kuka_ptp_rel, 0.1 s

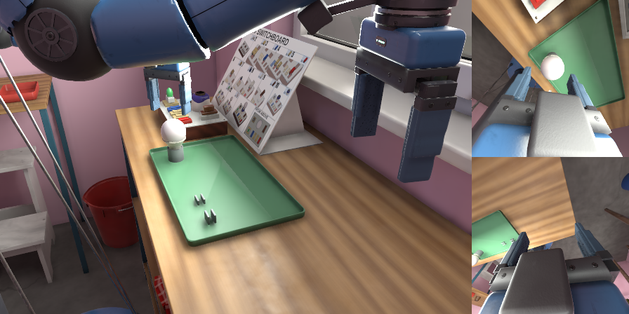R joints 9 26 89 0 -114 -9, 569 -295 279, 0 0 -100, 0 -100 0, 94. L joints 9 -15 114 0 -99 50, 338 256 143, -1 1 -100, 85 -53 -1, 75. Torso joints 831. Base. Camera 356 -625 457, 14 87 -46, 99 -17 -2

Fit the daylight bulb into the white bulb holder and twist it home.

R: PTP_REL {A1 0.03, A2 -0.04, A3 0.09, A4 0.02, A5 -0.03, A6 -0.03}
L: PTP_REL {A1 -0.59, A2 -0.28, A3 -0.11, A4 -0.05, A5 0.56, A6 0.03}
